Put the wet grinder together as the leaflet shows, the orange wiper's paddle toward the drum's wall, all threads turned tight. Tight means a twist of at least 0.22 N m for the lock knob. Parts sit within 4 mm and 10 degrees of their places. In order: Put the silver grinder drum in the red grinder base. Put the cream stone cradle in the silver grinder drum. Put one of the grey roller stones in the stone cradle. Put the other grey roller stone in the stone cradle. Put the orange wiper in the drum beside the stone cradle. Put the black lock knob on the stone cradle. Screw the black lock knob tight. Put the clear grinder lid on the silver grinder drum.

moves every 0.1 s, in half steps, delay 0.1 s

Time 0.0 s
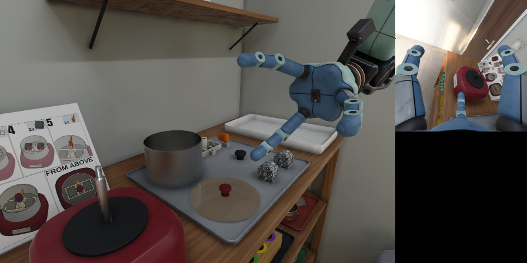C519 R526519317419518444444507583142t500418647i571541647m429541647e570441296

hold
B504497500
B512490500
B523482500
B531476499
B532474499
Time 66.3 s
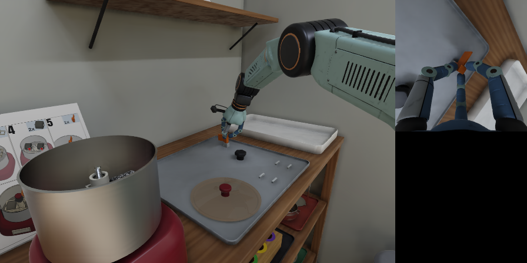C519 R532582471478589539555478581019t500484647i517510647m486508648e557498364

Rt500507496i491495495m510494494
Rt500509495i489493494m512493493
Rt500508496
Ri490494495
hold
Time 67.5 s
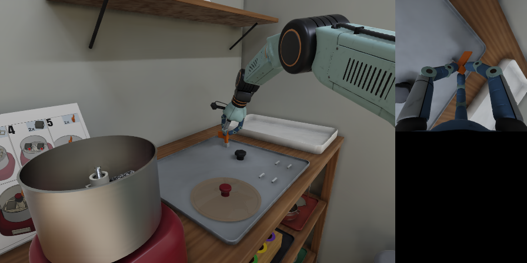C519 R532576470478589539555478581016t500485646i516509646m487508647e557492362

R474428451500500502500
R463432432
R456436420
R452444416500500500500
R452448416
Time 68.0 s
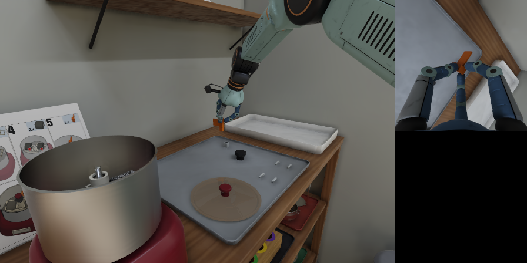C519 R523558454477589540555478581016t500485646i516509646m487508647e552468347

R452452414
R452454412
R450456410500500502500
R450458408
R450460410
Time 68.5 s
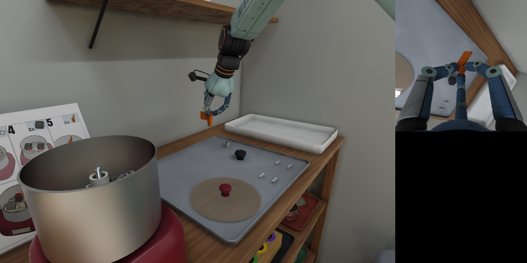C519 R509545430476588541555478580016t500485646i515509646m487508647e549451327

R450462412
R450464410
R450466408498500502500
R450466408
R450466408
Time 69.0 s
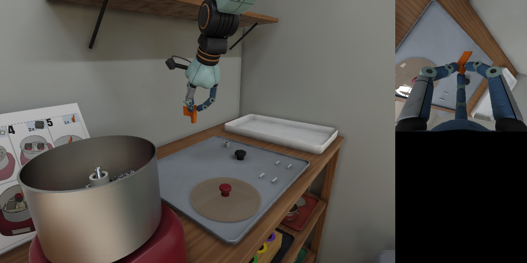C519 R495535406476588541556478580016t500485646i515509646m487508647e549441309

R448468408500500500500
R448472408
R448472406
R450472406498500502500
R450476406
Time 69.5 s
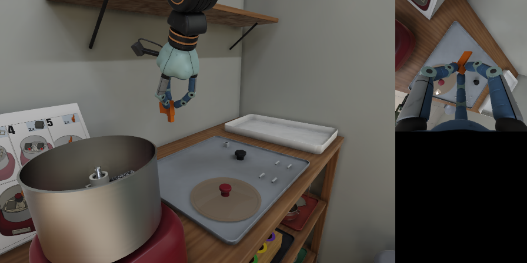C519 R481526381476588542556477580016t500485646i515509646m487508647e552436295

R448478406
R448480406
R446482404500500502500
R446486404
R446492404
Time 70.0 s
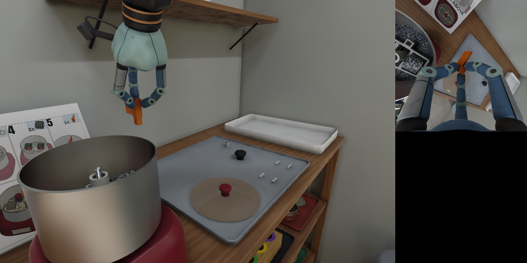C519 R466520355475587543556477579016t500485646i515509646m487508647e554434289

R448502406
R454524418498500502500
R463544438
R476562467
R488568493500500500500
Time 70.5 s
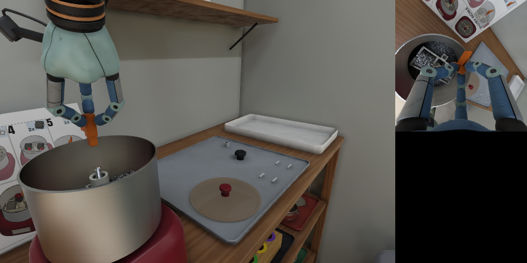C519 R454526334474587543557478579016t500485646i515509646m487508647e547436288

R494566504
R498556504
R498532502
hold
hold
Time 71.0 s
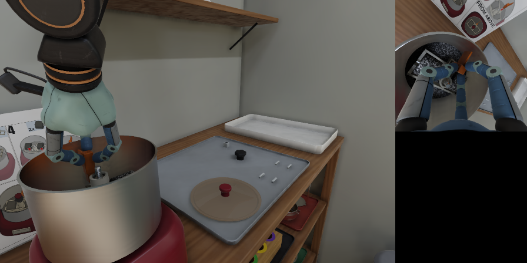C519 R453540334474587543557478579016t500485646i515509646m487508647e541439290

hold
hold
R498508502504504498500
R496512502508508498500t500507497i488496494
R496514500
R500514498
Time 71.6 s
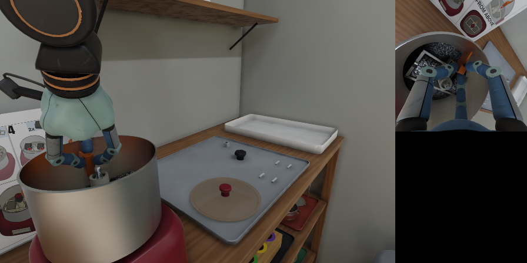C519 R452541335477586546559475577016t500485646i515509646m487507647e538440290

R502514500
R500512500i490495495
R498512498502498500500
R498512496502496500500
R498512498500494500500
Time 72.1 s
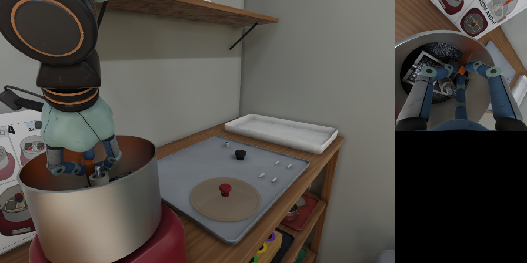C519 R452545334476585547558474577016t500485646i515510646m486507647e537440290

R498512498
hold
R500502500
R500502500
hold
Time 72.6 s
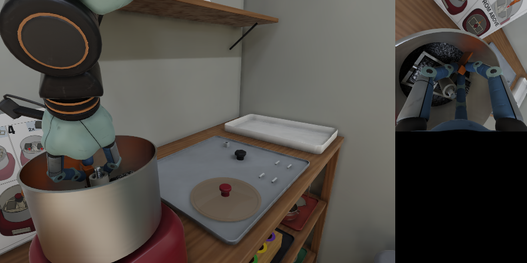C519 R452547334475585546557474578016t500485646i515509646m486508647e536441290

Rt500505498i492496497m509495496
Rt500502499i497499499m503498499
Rt500499500i501501500m499500500
Rt500497500i502502500m497501500
Rt500495500i504502500m496502500
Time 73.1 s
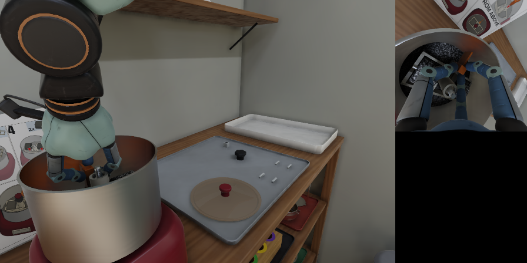C519 R452547334475585546557474578019t500484646i517510646m485508647e536441290

Rt500493500i505503500m494504499
Rt500495500
Ri501500500m497502500
Rm499500500
hold
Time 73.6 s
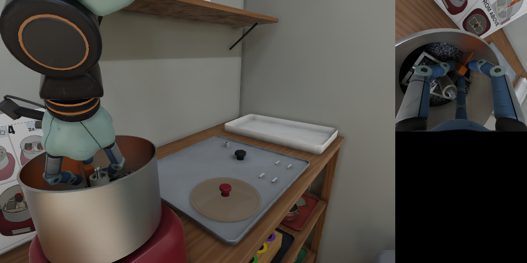C519 R452547334475585546557474578031t500477646i520512646m479512646e536441290

hold
R500470500
R502438502500498500500t500493500i506503500m495503500
R510416510502490496500t500486500i512506500m489507500
R521412523504480492500
R538428546503474488500
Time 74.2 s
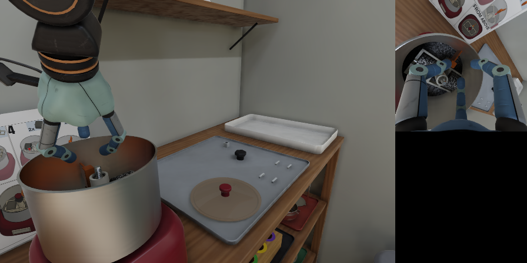C519 R454531336474585545550472582052t500465646i529517646m471517646e546437289

R555450568503472488500
R566476581505472488500
R570496587505472488500
R570510585505472486500
R570518585505470486500
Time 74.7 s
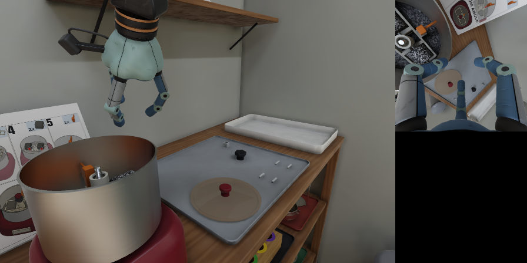C519 R471525357473587541523465591058t500463646i532518646m468518646e556434289

R570526585505470486500
R568532585505470484500
R566534583503470484500
R566536583503470484500
R568540583501470484500
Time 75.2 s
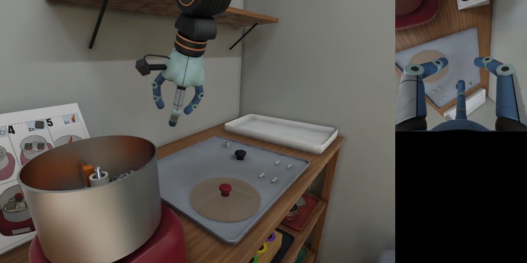C519 R490534380474590535492462592058t500463646i532518646m468518646e554436297

R566542579501470484500
R564544581501470484500
R564546579499470482500
R564548579497470482500
R562548577497470482500
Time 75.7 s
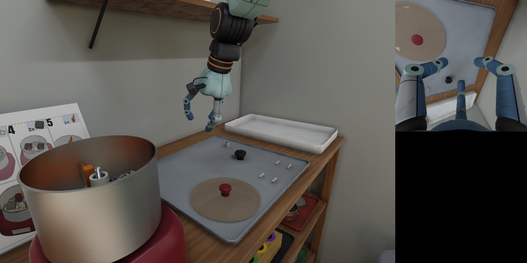C519 R509546401479594526462467586058t500463646i532518646m468518646e551443314

R562552579495468482500
R562554577495468482500
R562556577493470482500
R560556575493470484500
R559560573491468484500
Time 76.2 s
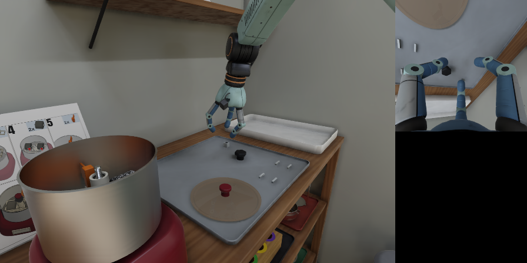C519 R526561421487598514434481573058t500463646i532518646m468518646e551458337

R557562573489468484500
R553566570489470484500
R549568564489470484500
R536560546491476488500
R523548529496484492500
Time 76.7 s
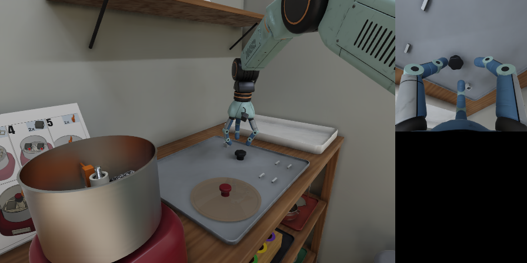C519 R540578438498600501415498552058t500463646i532518646m468518646e554482357

R511528514498490496500
R502508504500496498500
hold
R498500500
hold
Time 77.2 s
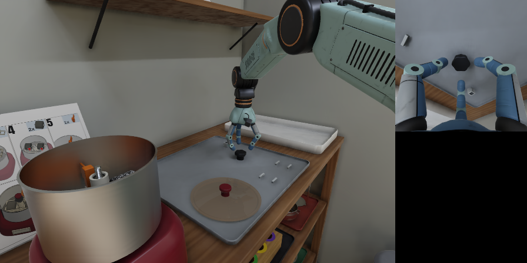C519 R541582440500600500413500549058t500463646i532518646m468518646e554487359

R500502500
R500516500
R500532500
R500538502
R500532502
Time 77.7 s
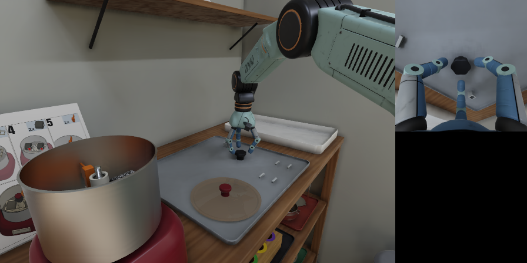C519 R542587440500600500413500549058t500463646i532518646m468518646e554490361

R500518500
hold
hold
Rt500504500i496498500m504498500
hold
Rt500504500m504498500
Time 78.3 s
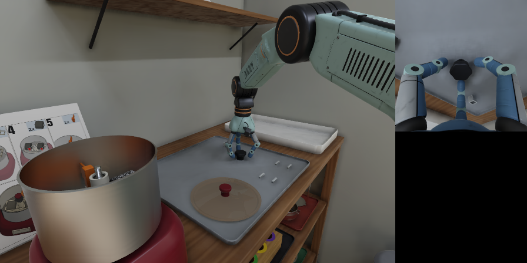C519 R542590440500600500413500549054t500465646i531517646m470518646e554491361

Rt500504500i496498500m504497500
Rt500504500i496498500m504497500
Rt500504500m504498500
Rt500504500i496498500m504498500
Rt500504500m504498500
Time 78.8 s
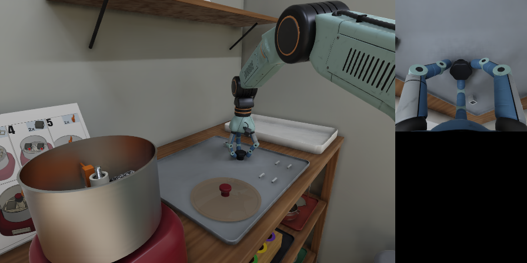C519 R542590440500600500413500549041t500471646i525514646m476514646e554491361

Rt500504500i496498500m504498500
Rt500502499i497499499m503498499
Rt500506498i492495497m508495497
Rt500510496i486492494m514491493
Rt500511496i486491494m515491493
Ri486492494
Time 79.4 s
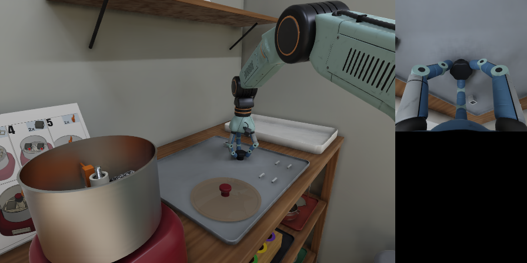C519 R542590440500600500413500549036t500473646i523513646m478513646e554491361

hold
hold
R500478500
R498456496500496500500
R491440486500484500500
R481434473500472500500
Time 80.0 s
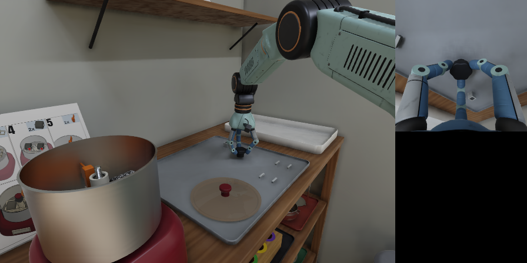C519 R541584439500600500411500546036t500473646i523513646m478513646e554486359

R470434459500466500500
R464438450500464500500
R461442444500464500500
R459444440498464498500
R457448438498464498500
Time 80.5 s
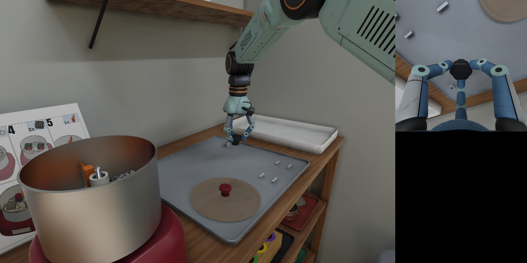C519 R532567427500600501401500516036t500473646i523513646m478513646e550468347

R455452438500462500500
R455454436500462500500
R455454436498464500500
R455456438498464500500
R455458436498464500500
